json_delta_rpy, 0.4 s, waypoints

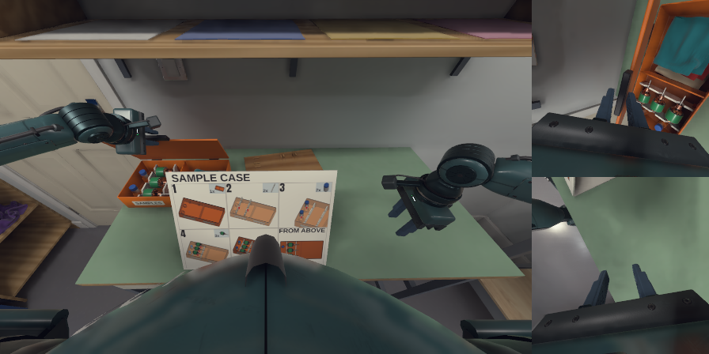R 329 -345 154, 0 0 -100, 100 -9 0, 42. L 568 350 249, 73 2 -68, -68 0 -73, 23. Base. Head 0 48. Camera 108 0 577, 67 0 -74, 0 -100 0

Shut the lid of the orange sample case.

{"left": {"position": {"x": -7.3, "y": -0.1, "z": -3.3}, "rotation": {"roll": 0.0, "pitch": -0.2, "yaw": -0.1}}, "base": {"forward": 0.0, "left": -0.2, "turn_left": 0.0}, "head": {"pan": 0.1, "tilt": 0.0}}
